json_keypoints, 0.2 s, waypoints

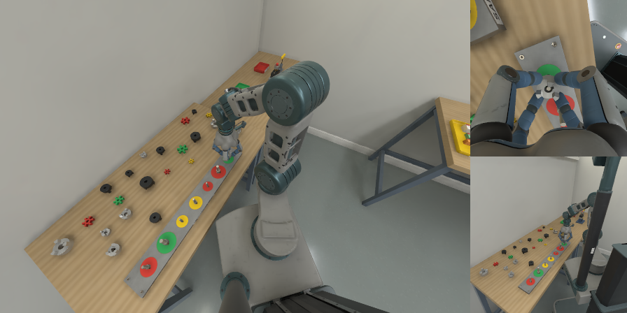R 447 90 62, 0 0 -100, -95 31 0, 34, tips 0 -27 156, 26 0 156, 0 26 156, -26 0 156. Base. Head -12 56. Camera 10 148 688, 54 -12 -83, -21 -98 0
{"arm": {"points": [446.3, 90.6, 181.9, 472.1, 81.8, 61.9, 421.0, 98.5, 61.8], "thumb": [0.0, -27.1, 156.2], "index": [26.3, 0.0, 156.3], "middle": [0.0, 25.6, 155.9], "ring": [-25.9, 0.0, 156.1]}, "base": [0.0, 0.0, 0.000], "head": [-0.215, 0.979]}

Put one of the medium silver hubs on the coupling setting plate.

{"arm": {"points": [446.0, 90.5, 167.8, 465.0, 84.2, 47.9, 428.2, 96.1, 47.7], "thumb": [0.0, -17.2, 152.1], "index": [10.3, 0.0, 149.7], "middle": [0.0, 10.5, 149.4], "ring": [-10.0, 0.0, 148.4]}, "head": [-0.212, 0.976]}
